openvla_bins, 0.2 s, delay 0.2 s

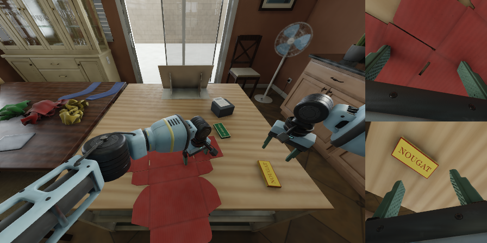R 373 119 484, 1 75 66, -70 -46 54, 74. L 67 179 613, 0 75 67, -87 33 -37, 110. Base. Head 0 42. Camera 558, 0 -74 -67

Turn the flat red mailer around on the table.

127 127 129 128 137 137 171 129 131 127 128 128 130 255 128 128 128 128 128
